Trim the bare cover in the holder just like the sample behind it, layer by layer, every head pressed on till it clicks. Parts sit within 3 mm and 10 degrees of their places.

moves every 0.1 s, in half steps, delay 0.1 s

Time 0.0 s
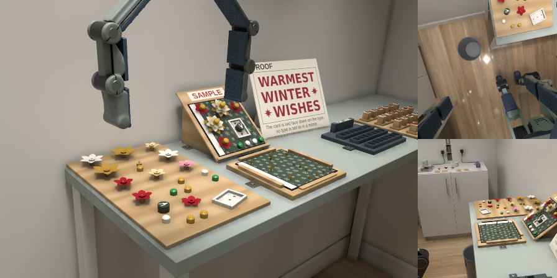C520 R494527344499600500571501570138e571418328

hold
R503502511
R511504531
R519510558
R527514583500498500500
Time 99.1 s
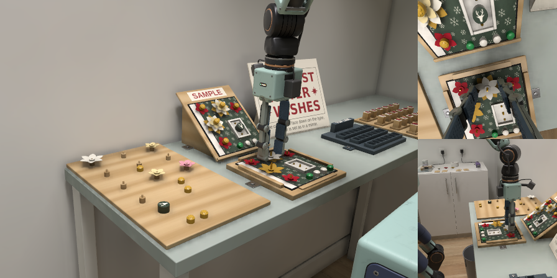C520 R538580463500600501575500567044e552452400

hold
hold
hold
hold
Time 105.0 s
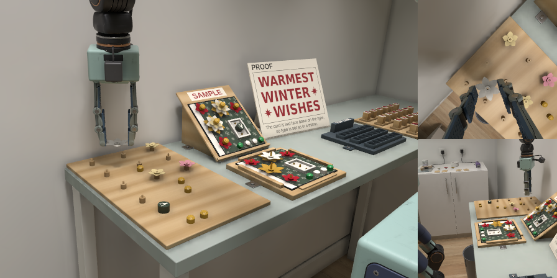C520 R457569449497600508598502517044e509466383

R623488495498502500500
R623492495
R622496497499502498500
R622500497
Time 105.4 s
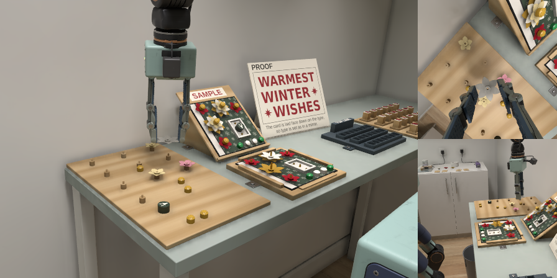C520 R484567448496600508599502516044e522449381

R620502497
R620504497499502498500
R620506499
R616510498
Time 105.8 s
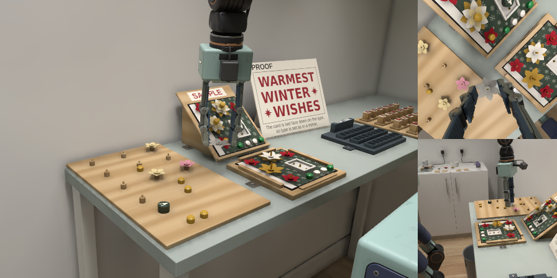C520 R511568448497600507599501515044e535441382

R610516496500502500500
R589520497
R568524498
R537524499
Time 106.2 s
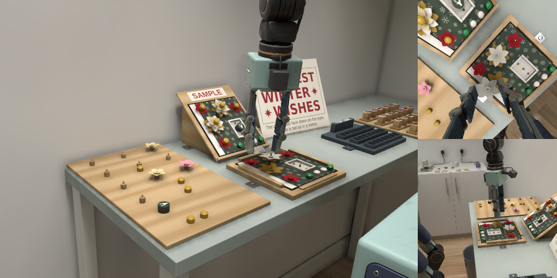C520 R532572447497600508599502514044e546437384

R517522498
R504514499
hold
hold
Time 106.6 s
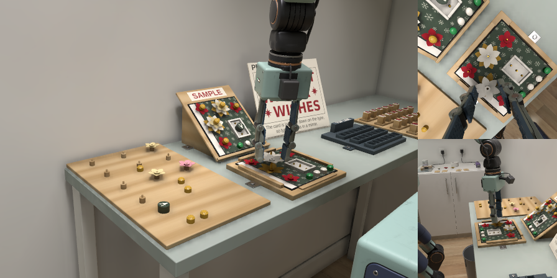C520 R536575447498600507599501514044e548439386

hold
R500500502
R500502502
R500504500
R500506500
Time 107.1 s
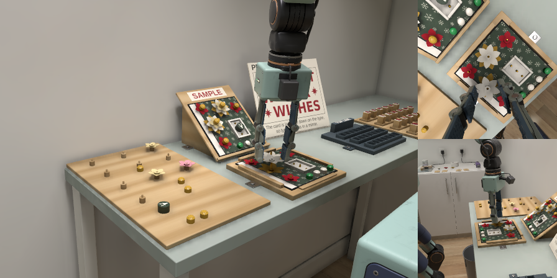C520 R536576447498600508599501514044e548439387

R500508500
R500508500
R500508500
R500508500
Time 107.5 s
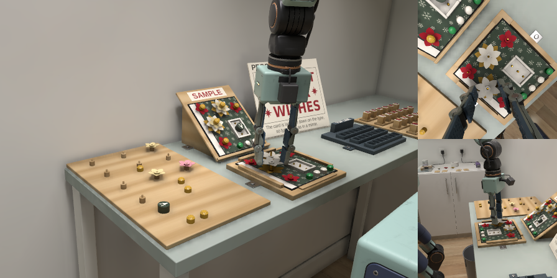C520 R536577447498600508599501514044e548440387

R500510500
R500512500
R500510500
R500508500
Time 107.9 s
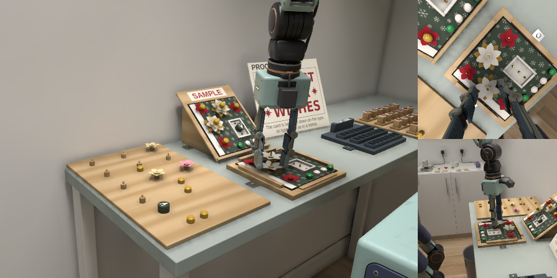C520 R536580447498600507599501514044e547441389

R502506500
R502508500
hold
R500500500
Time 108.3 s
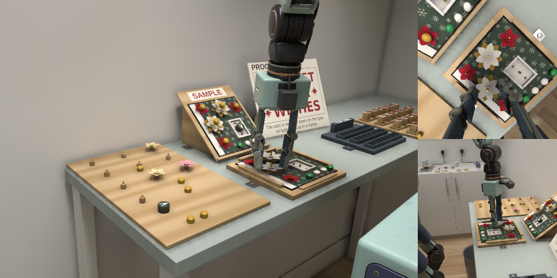C520 R536580447497600508599501514044e547442389

hold
hold
hold
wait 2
R500500500500500500510
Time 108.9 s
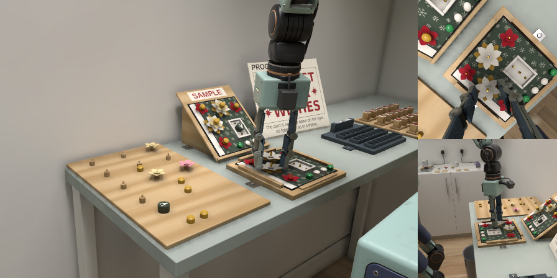C520 R536580447498600508599501514044e547442389

R500500500500500500506
hold
hold
R500490500
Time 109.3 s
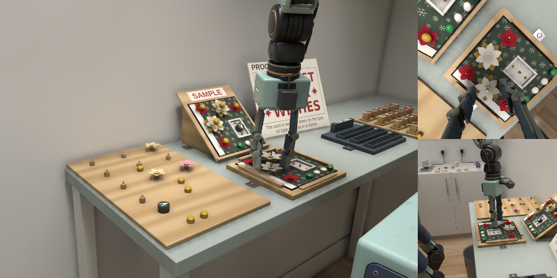C520 R536580447498600508599501514050e547442389

R498472500
R474460496500498498492
R439458489499496498500
R403466482496494499500
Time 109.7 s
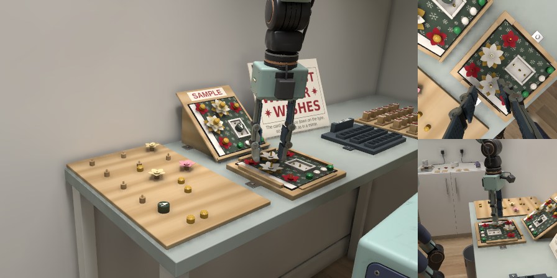C520 R532574447498600508599501515042e546439386

R388478479496490499500
R376488478496486499500
R376498476496486499500
R376506476496486499500
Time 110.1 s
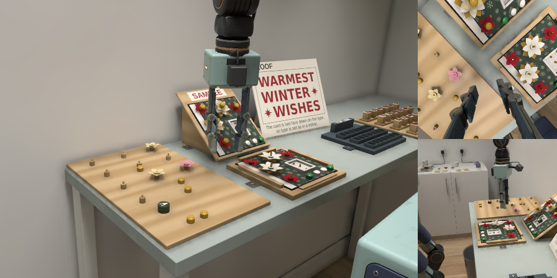C520 R507569442499600505597500523042e536439381

R378512476496486499500
R392518480496488501500
R411524484496490501500
R441526490498492501500
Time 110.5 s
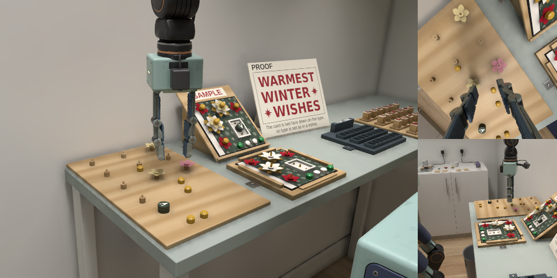C520 R482572437499600501595500532042e524447380

R465524493500494502500
R486518497
hold
hold
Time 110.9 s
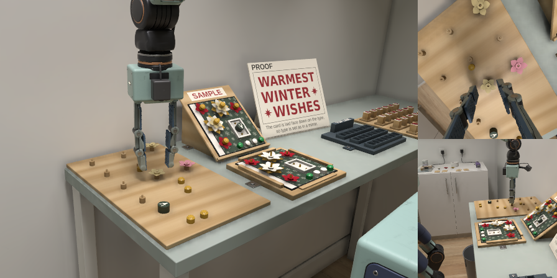C520 R476577435499600500593501536042e518453381

hold
hold
R500510500500498500500
R500518500
R500516500
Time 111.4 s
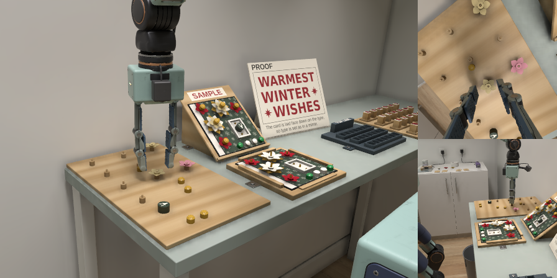C520 R476578435499600500593501536042e519453382

R500510500
hold
hold
R500500502500500500485
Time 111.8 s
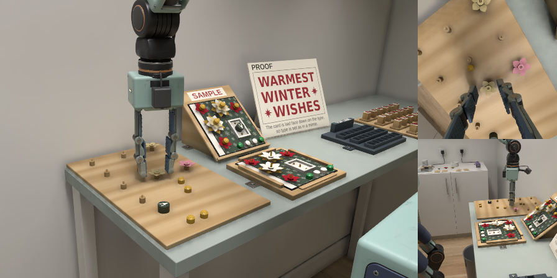C520 R476580435499600500593501536042e518454383

hold
hold
hold
hold
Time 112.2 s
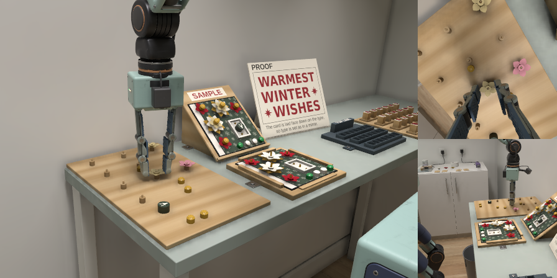C520 R476580436499600500593501536032e518454383

hold
R500500500500500500494
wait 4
R502482500
R508464502500502500500
R534452514500506500500
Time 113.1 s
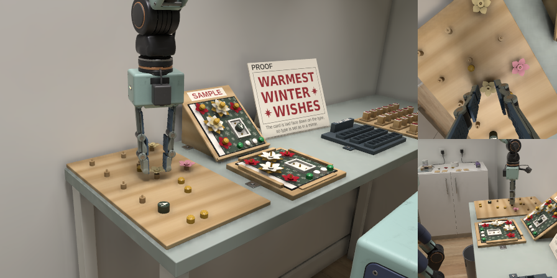C520 R476578436499600500593501536032e518454382

R561454527498510500500
R587464540498516500500
R602474546500520500500
R610484548500522500500
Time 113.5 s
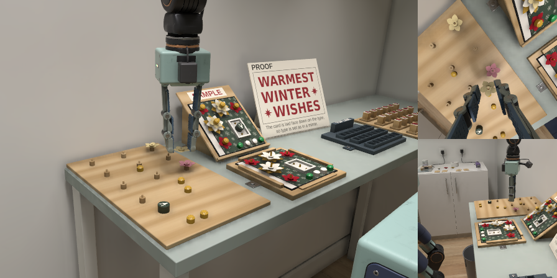C520 R491569442499600500596501527032e526447382

R610492548498522500500
R609498550499522498500
R609504550500524498500
R604510546500524500500
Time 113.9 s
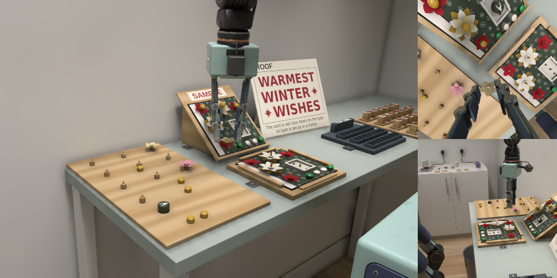C520 R515567453499600500599501510032e536444387

R597516542500522500500
R582522537502520499500
R561526527502516499500
R535528517500512498500
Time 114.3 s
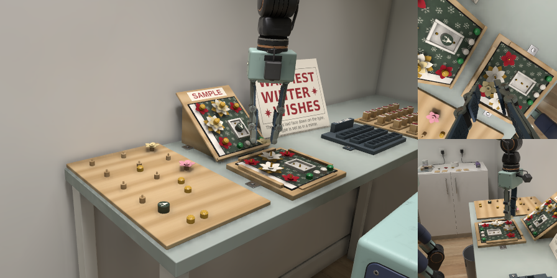C520 R535571462499600500600501494032e544447393

R515522508500508500500
R504514501
hold
R498500500
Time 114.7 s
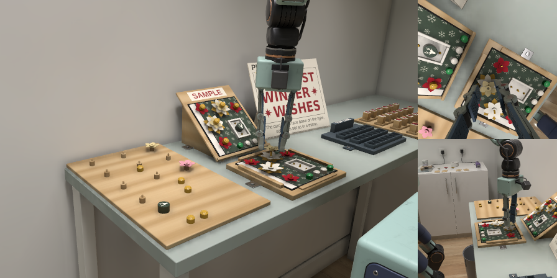C520 R538575464499600500599501489032e546450396

hold
hold
hold
R500500500500498500500
R500502500500496500500
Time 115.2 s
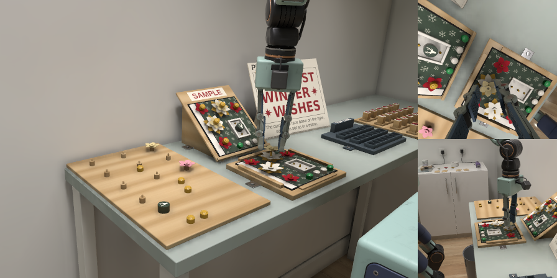C520 R538575464499600500599501489032e546450396

R500506500
R500508500500498500500
R500506500
R500506500
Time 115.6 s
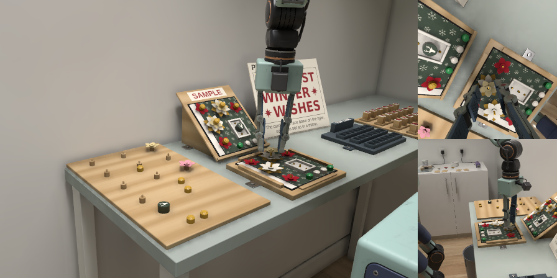C520 R538576464499600500600501491032e546450397

R500510500
R500512500
R500510500
R500508500
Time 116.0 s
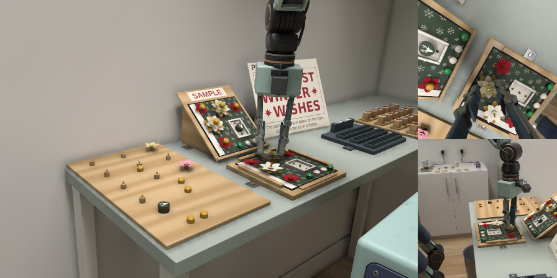C520 R538578464499600500600501492032e546451397

R500506500
R500506500
R500508500
R500500500
hold
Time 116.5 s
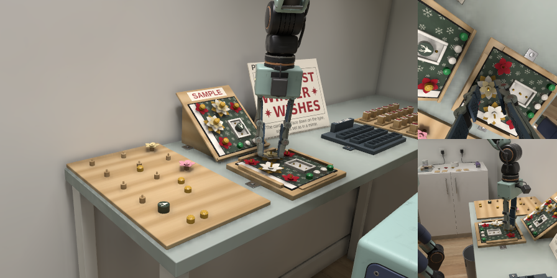C520 R538579464499600500600501492032e546452398

hold
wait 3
R500500500500500500510
R500500500500500500506
hold
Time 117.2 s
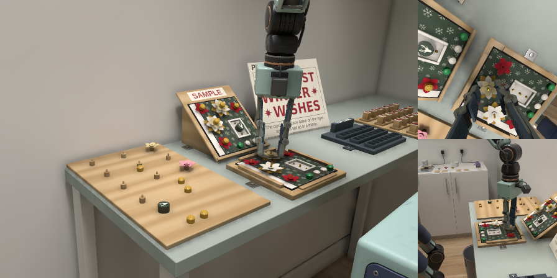C520 R538579464499600500600501491033e546452398

hold
R500492500
R499476498
R483464484500496500504
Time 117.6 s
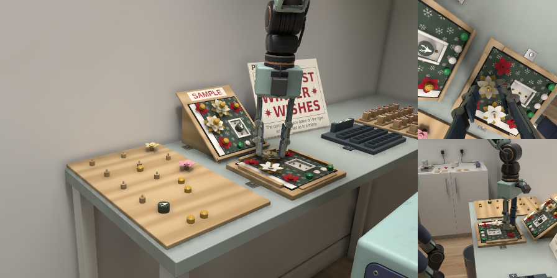C520 R538578464499600500600501491038e546451397

R460462461502488500500
R431468446502478500500
R411478445502468500500
R397486458500462500500
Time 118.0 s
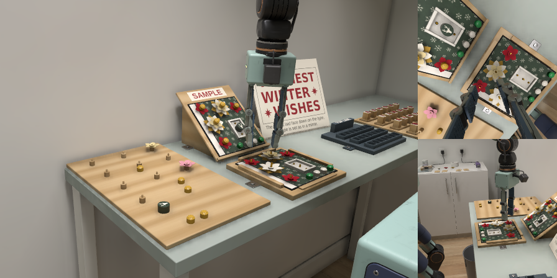C520 R529571456498600502600502501042e543444390

R387492474502462500500
R386498497502462500500
R387502515502462500500
R389506534501462502500
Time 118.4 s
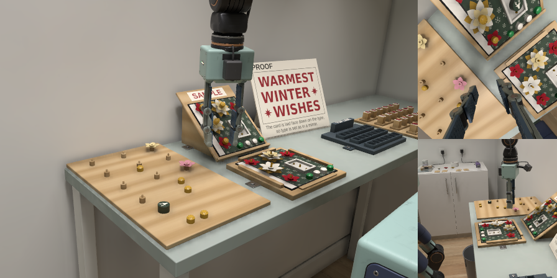C520 R505569450498600503596501529042e535444386

R393510548501462502500
R405514561501462502500
R413518567503462503500
R427522564503464503500
